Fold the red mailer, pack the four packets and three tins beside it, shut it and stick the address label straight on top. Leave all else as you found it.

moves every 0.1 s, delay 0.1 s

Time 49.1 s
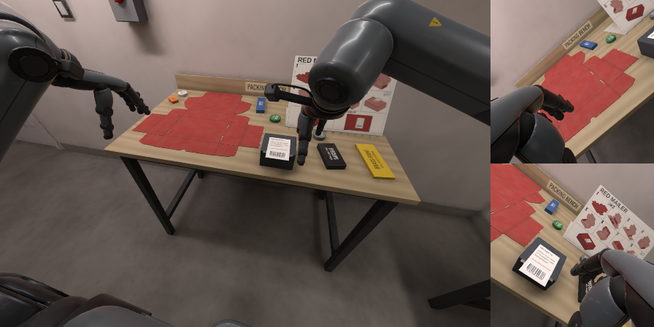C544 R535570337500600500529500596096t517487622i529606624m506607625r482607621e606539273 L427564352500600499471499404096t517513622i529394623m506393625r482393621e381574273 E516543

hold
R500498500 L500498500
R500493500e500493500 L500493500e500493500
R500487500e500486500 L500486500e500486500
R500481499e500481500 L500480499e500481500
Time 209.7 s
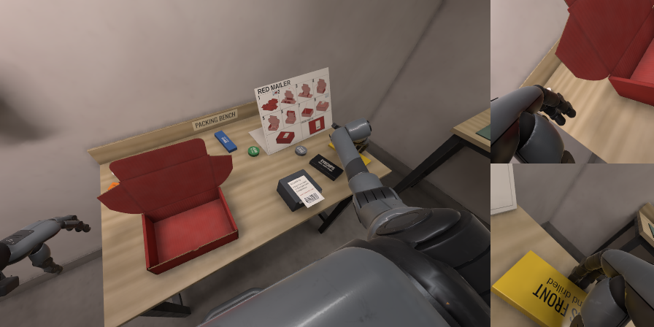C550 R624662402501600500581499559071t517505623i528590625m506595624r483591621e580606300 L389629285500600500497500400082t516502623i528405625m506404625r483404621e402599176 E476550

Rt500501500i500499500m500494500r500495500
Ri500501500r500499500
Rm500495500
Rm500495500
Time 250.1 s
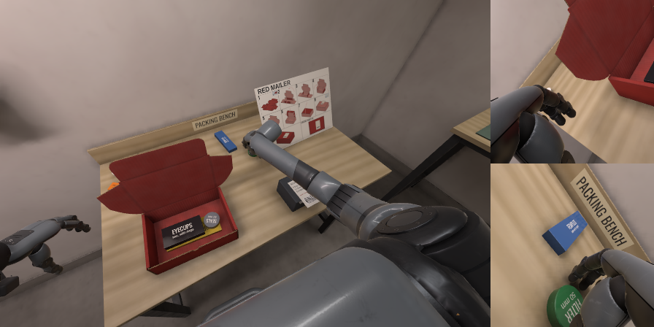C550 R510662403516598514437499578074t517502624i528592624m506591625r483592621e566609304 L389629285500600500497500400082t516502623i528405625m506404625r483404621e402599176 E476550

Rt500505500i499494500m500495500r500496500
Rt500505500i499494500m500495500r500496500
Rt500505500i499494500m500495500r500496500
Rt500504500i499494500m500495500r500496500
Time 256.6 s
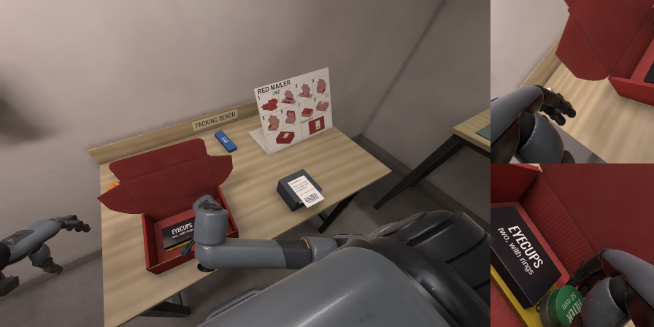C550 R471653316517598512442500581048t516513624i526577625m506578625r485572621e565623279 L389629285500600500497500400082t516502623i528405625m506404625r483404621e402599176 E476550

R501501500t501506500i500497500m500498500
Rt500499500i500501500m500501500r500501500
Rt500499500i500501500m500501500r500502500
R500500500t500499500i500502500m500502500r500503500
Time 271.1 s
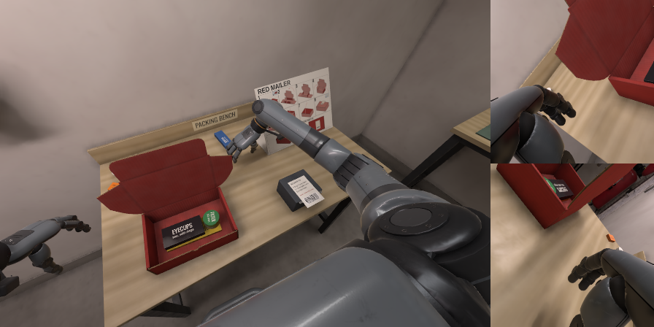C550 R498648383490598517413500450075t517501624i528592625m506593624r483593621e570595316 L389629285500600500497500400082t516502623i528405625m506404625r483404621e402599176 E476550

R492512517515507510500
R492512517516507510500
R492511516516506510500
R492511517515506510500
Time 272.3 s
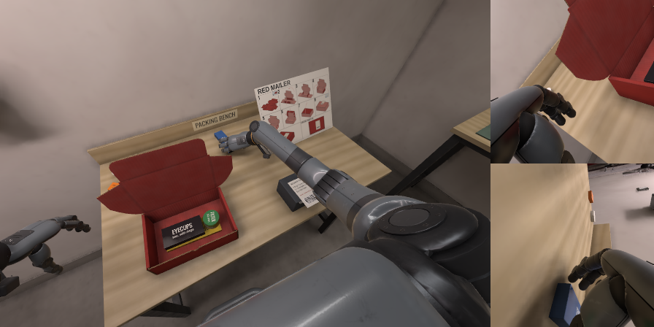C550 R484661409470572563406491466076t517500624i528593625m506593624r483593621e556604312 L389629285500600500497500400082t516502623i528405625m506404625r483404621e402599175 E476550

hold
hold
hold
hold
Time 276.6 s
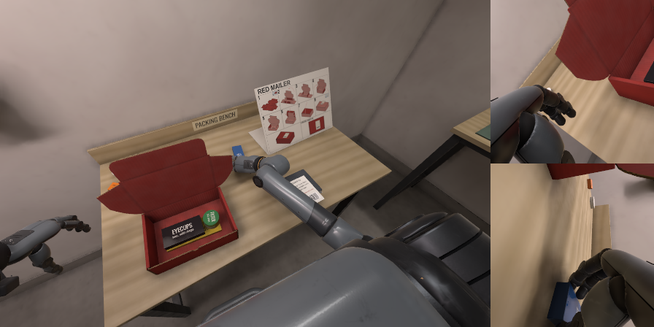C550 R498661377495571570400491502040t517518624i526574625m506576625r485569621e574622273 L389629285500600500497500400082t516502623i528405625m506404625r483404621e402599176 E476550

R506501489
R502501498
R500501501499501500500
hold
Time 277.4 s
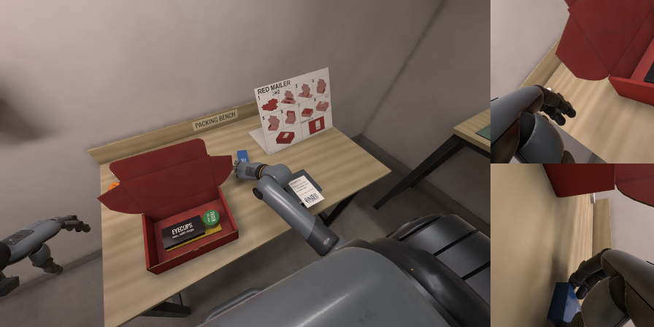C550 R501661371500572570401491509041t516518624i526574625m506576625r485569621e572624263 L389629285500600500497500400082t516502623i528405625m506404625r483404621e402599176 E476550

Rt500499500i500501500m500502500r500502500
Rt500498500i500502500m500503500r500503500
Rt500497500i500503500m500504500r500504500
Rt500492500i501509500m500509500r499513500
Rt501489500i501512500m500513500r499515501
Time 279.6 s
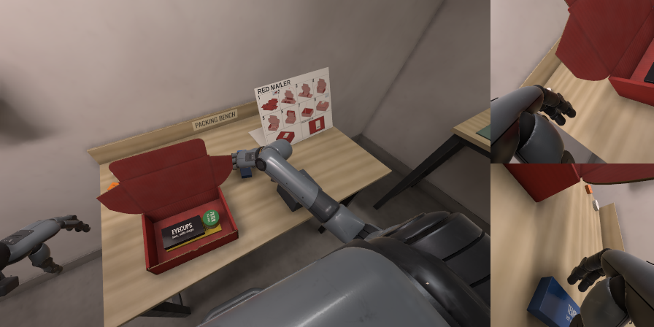C550 R500656375497589546400497501069t517504624i527589625m506590625r484589621e575618281 L389629285500600500497500400082t516502623i528405625m506404625r483404621e402599176 E476550

R498489511483495497500
R499489511483495497500
R499490511483494498500
R498489511483494498500
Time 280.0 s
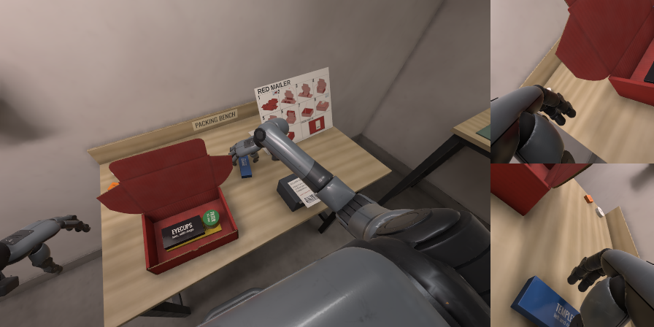C550 R500652379498598522400500493069t517504624i527589625m506590625r484589621e572612297 L389629285500600500497500400082t516502623i528405625m506404625r483404621e402599176 E476550

R498490511483494498500
R498492508486496498500
R499496504
hold
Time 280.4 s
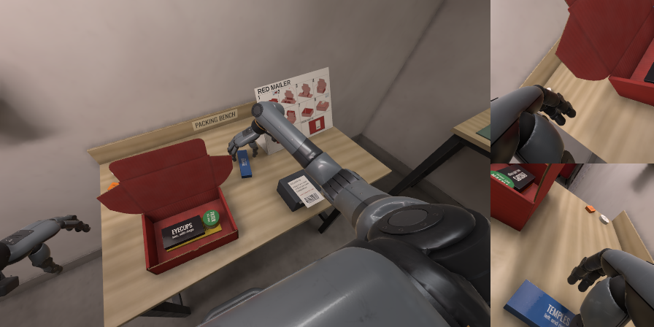C550 R499649382500600500401500485069t517504624i527589625m506590625r484589621e563603311 L389629285500600500497500400082t516502623i528405625m506404625r483404621e402599175 E476550

hold
hold
R500511502
R500522503500499500500
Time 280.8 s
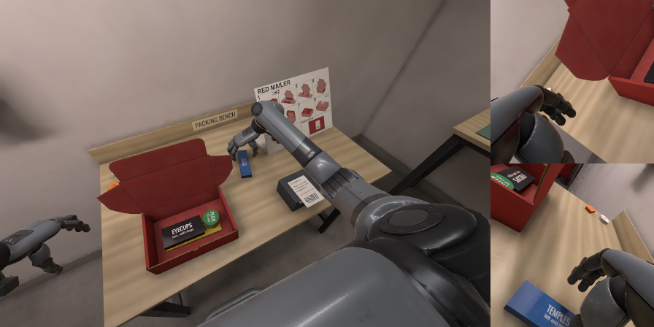C550 R499649383500600500401500485069t517504624i527589625m506590625r484589621e563603312 L389629285500600500497500400082t516502623i528405625m506404625r483404621e402599176 E476550

R500523502
R500517501
R500515499
R500514499
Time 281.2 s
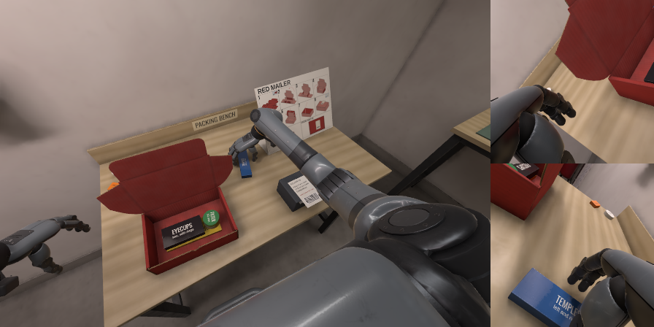C550 R499658383500600500401500484069t517504624i527589625m506590625r484589621e560603312 L389629285500600500497500400082t516502623i528405625m506404625r483404621e402599175 E476550

R500509500
hold
R500500500
hold
hold
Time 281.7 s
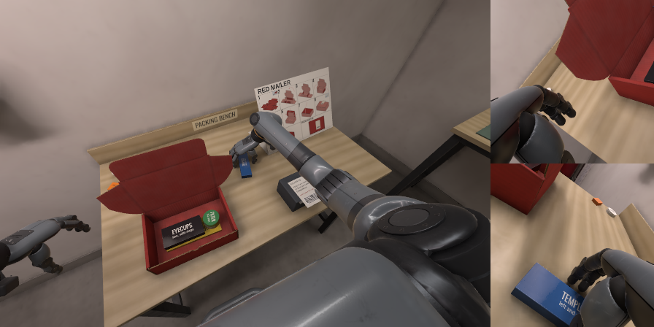C550 R499661383500600500401500484069t517504624i527589625m506590625r484589621e559604311 L389629285500600500497500400082t516502623i528405625m506404625r483404621e402599176 E476550

hold
Rt500505500i500495500m500495500r500495500
hold
R500500500t500505500i500495500m500495500r500495500
Rt500504500i500495500m500495500r500495500
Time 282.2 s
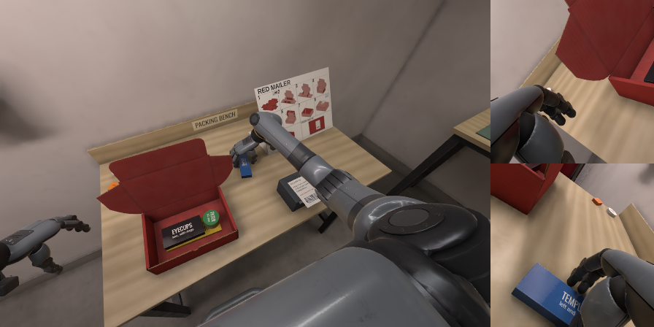C550 R499661383500600500401500485061t517508624i527585625m506586625r484585621e559604311 L389629285500600500497500400082t516502623i528405625m506404625r483404621e402599176 E476550

Rt500504500i500495500m500495500r500495500
Rt500504500i500495500m500495500r500495500
R500500500t500504500i500495500m500495500r500495500
Rt499504500i500495500m500495500r500495500
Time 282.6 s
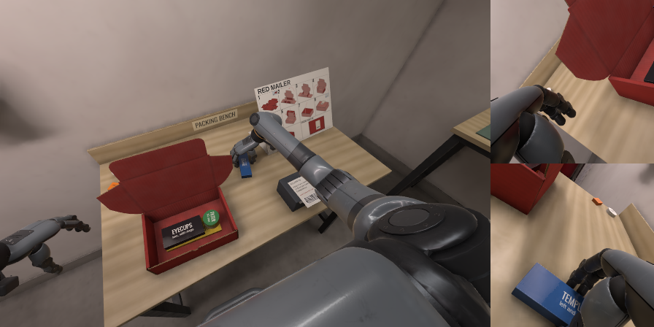C550 R499661383500600500401500485052t517512624i527579625m506581625r484580621e559604311 L389629285500600500497500400082t516502623i528405625m506404625r483404621e402599176 E476550

Rt499504500i500495500m500495500r500495500
Rt500504500i499495500m500495500r500495500
Rt500499500i500499500m500495500r500495500
Rm500498500r500500499
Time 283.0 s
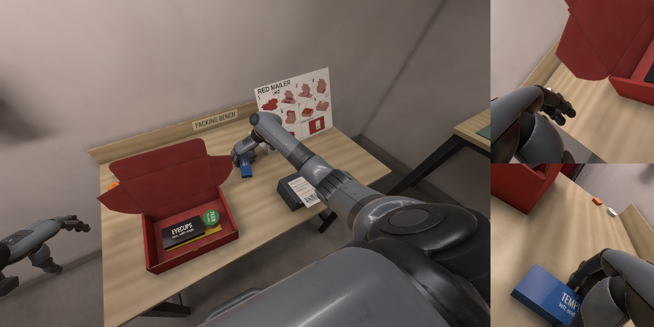C550 R499661383500600500401500485043t517515624i526574625m506574625r485573621e559604311 L389629285500600500497500400082t516502623i528405625m506404625r483404621e402599176 E476550

Rt500509499i500495499r500499500
Rt501519497i499491498m500498499r500499500
Rt502524495i499488497m500495498r500498500
Rt502522496r500496499
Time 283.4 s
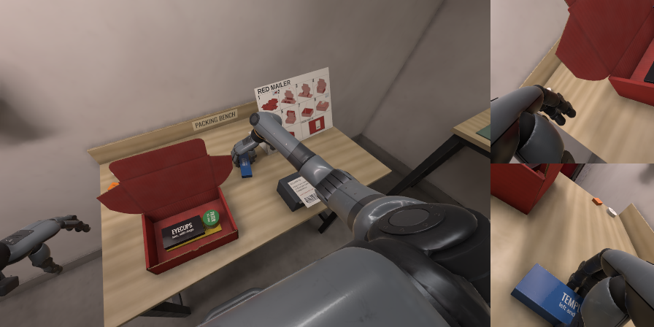C550 R499661383500600500401500485040t517516623i526573625m506573625r485573621e559604311 L389629285500600500497500400082t516502623i528405625m506404625r483404621e402599176 E476550

Rt502522496i499487497m500493498
hold
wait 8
R500496500
R500490500
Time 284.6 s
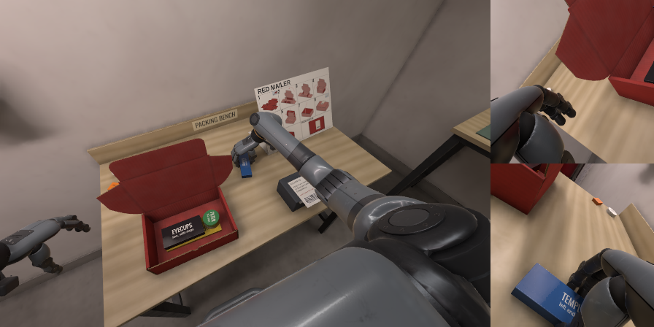C550 R499661383500600500401500485039t517517623i526573624m506573624r485573621e559604311 L389629285500600500497500400082t516502623i528405625m506404625r483404621e402599176 E476550

R500480500
R501471500
R501465500
R500465499
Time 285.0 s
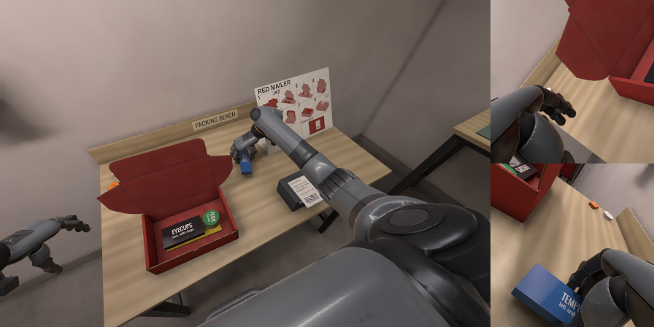C550 R499653384500600500401500485039t517517623i526573624m506573624r485573621e561603312 L389629285500600500497500400082t516502623i528405625m506404625r483404621e402599176 E476550

R500477500
hold
hold
hold
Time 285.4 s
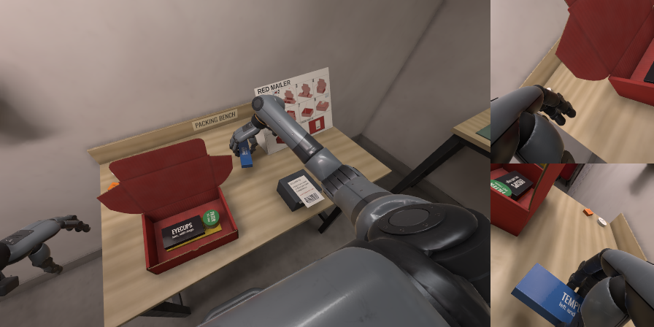C550 R499644384500600500401500485039t517517623i526573624m506573624r485573621e563601313 L389629285500600500497500400082t516502623i528405625m506404625r483404621e402599176 E476550

R503485493500503501500
R508473485500507501500
R515479471500512500500
R518493458500516500500
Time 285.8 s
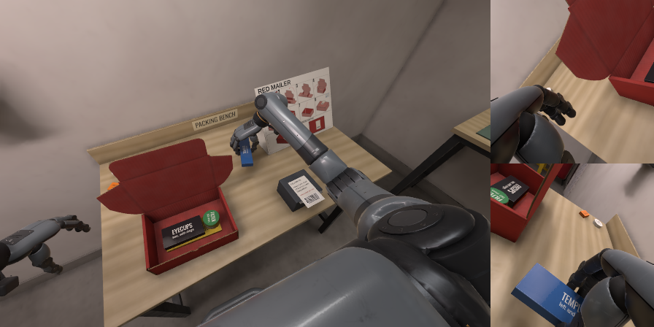C550 R500640381500600500401500488039t517517623i526573624m506573624r485573621e567603310 L389629285500600500497500400082t516502623i528405625m506404625r483404621e402599175 E476550

R516500451500518500500e531524449
R512501448499519500500
R508501447499519500500
R506501448499518500500
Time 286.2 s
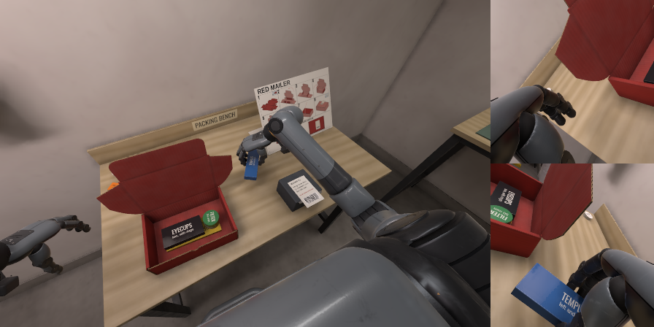C550 R507637361500600500401500516039t517517623i526573624m506573624r485573621e580612290 L389629285500600500497500400082t516502623i528405625m506404625r483404621e402599176 E476550

R501500452500518500500
R495500455500518499500
R486500460499516499500e495510464
R478500465499515500500
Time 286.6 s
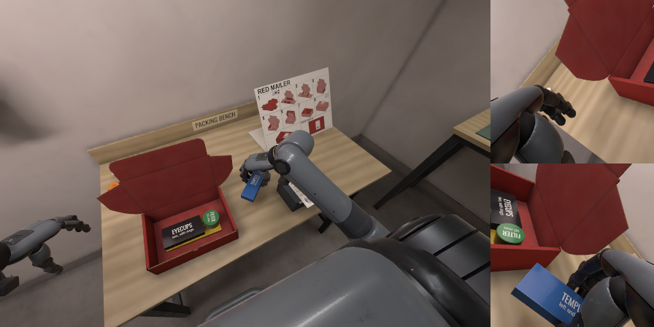C550 R508637339500600501410500543039t517517623i526573624m506573624r485573621e586616268 L389629285500600500497500400082t516502623i528405625m506404625r483404621e402599176 E476550

R469500470500514500500
R463500473500514500500
R457500477500514500500
R452500479500513500500
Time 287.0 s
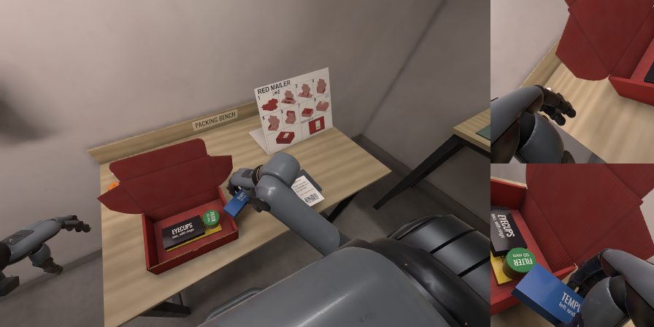C550 R498637327500600500420500559039t517517623i526573624m506573624r485572621e579621259 L389629285500600500497500400082t516502623i528405625m506404625r483404621e402599176 E476550

R450500480500513500500
R450500481500513500500
R450499480500513500500e461506516
R450498480500513500500e467501532
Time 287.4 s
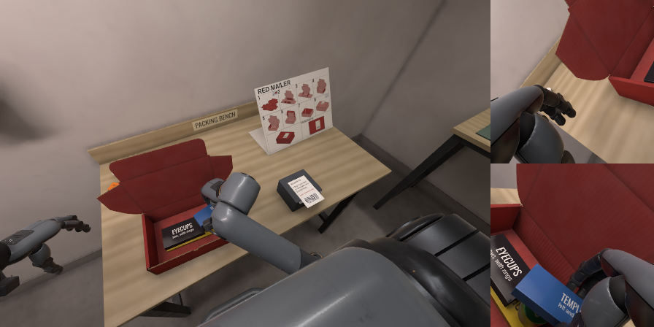C550 R474637317500600500436500576039t517517623i526573624m506573624r485572621e561627260 L389629285500600500497500400082t516502623i528405625m506404625r483404621e402599176 E476550

R451499481500514500500e466497538
R453501482500513500500e462494534
R460508484500511501500e467495518
R470517488500508501500e476498502
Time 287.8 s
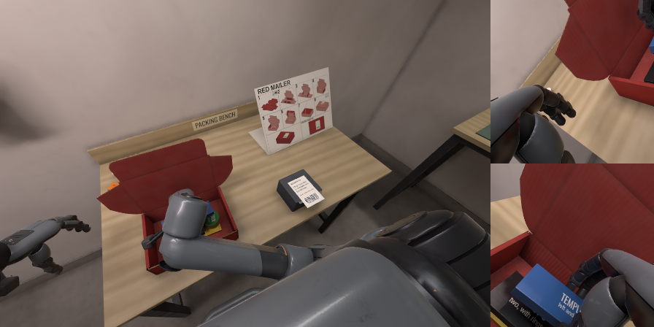C550 R453637308500600500452500588039t517517623i526573624m506573624r485572621e546626274 L389629285500600500497500400082t516502623i528405625m506404625r483404621e402599175 E476550

R484526493500504501500e492500496
R496532498
R502528501
R501519501
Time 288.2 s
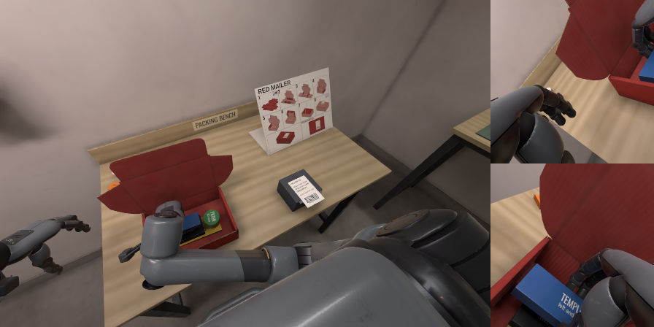C550 R445647306500600500459500591039t517517623i526573624m506573624r485572621e541625275 L389629285500600500497500400082t516502623i528405625m506404625r483404621e402599176 E476550

R500509500
hold
hold
hold
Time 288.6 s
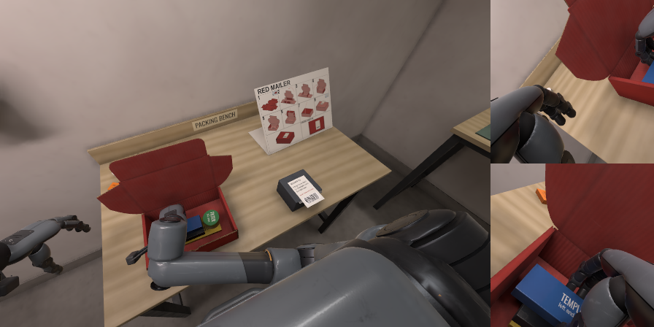C550 R445652306499600500459499591039t517517623i526573624m506573624r485572621e542626274 L389629285500600500497500400082t516502623i528405625m506404625r483404621e402599176 E476550

R501501499499501499500t501517497i499491498m500496499r500498500
R501500499t500506500i500497500m500499500r500499500
R500499500500500500500t500499500i500501500m500501500r500501500
Rt500499500i500501500m500501500r500501500
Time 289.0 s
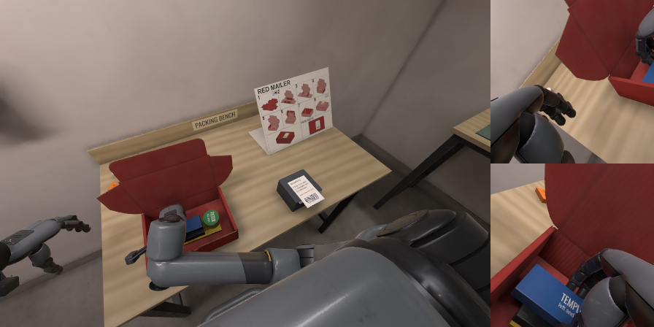C550 R445651305500600500460500592040t516516624i526573624m506573624r485572621e542626273 L389629285500600500497500400082t516502623i528405625m506404625r483404621e402599176 E476550

R501500500t500499500i500502500m500502500r500502500
Rt500498500i500502500m500502500r500503500
Rt500495500i501506500m500506500r499507500
Rt500492500i501510500m500510500r499510500
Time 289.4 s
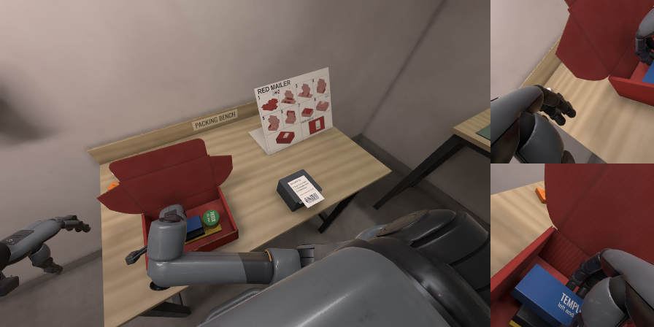C550 R445651305500600500460500591045t516514624i526575625m506575624r485575621e542626274 L389629285500600500497500400082t516502623i528405625m506404625r483404621e402599176 E476550

Rt500495500r499509500
hold
hold
hold
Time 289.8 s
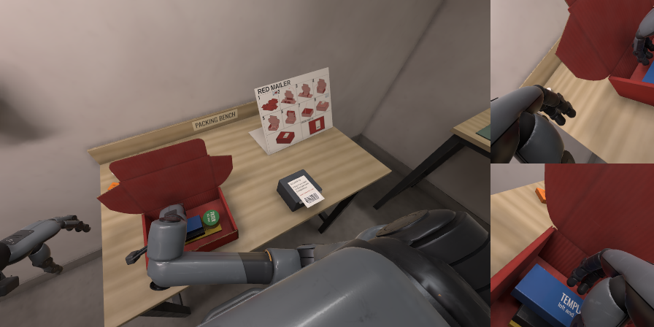C550 R445651306500600500460500591061t516508624i527585625m506585624r484585621e542626274 L389629285500600500497500400082t516502623i528405625m506404625r483404621e402599176 E476550

E502500
E519500
E549500
E581500
E601500
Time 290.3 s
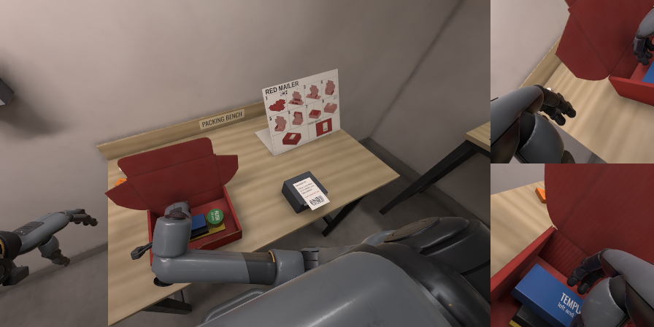C550 R450651309500600500466500594061t516508624i527585625m506585624r484586621e545626270 L393629293500600500490500401082t516502623i528405625m506404625r483404621e398599183 E480550

E601500
E580500
hold
hold
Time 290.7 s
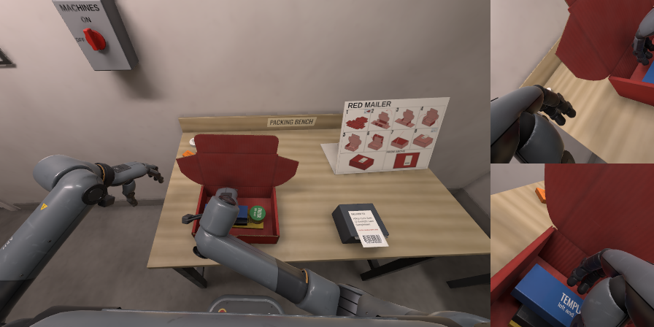C550 R486651323500600500507500600061t516508624i527585625m506585624r484586621e558626249 L427629330500600500451500413082t516502623i528405625m506404625r483404621e388599228 E504550

hold
hold
hold
hold
hold
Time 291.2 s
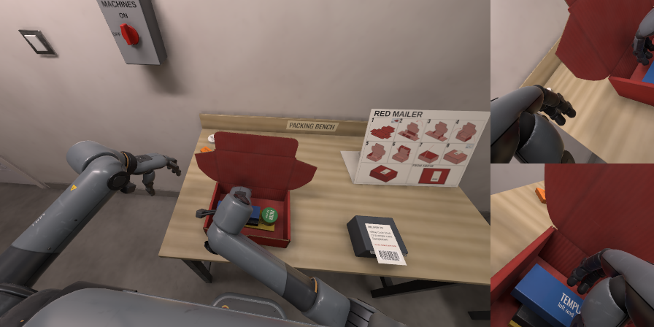C550 R493651323500600500514500599061t516508624i527585625m506585624r484586621e559626245 L435629335500600500444500417082t516502623i528405625m506404625r483404621e388599236 E508550

R500488500 L507502521500501500500t500495500i500505500m500504500r500505500
R501475499 L513504542500502500500t500490500i499510500m500510500r501511500
R504467500499500500500 L516505552500503500500t501496500i500502500m500501500r501506500
R512466499 L516506552500503500500t501490501i500505501m500503500r501506500
